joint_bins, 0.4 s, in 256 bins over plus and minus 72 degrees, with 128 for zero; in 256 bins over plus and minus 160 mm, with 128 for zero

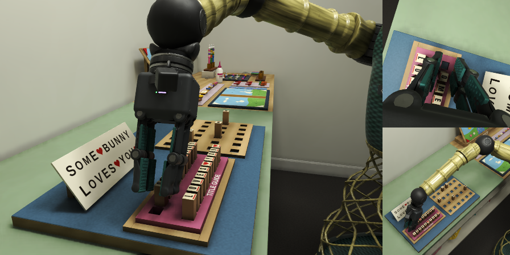R joints 107 -3 68 66 -63 -52 -3, 851 335 845, 17 39 -91, 91 -42 -1, 26. Torso joints 462. Camera 866 703 1036, -16 -94 -30, -99 16 1

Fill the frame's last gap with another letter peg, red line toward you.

137 133 125 137 129 129 143 60 129
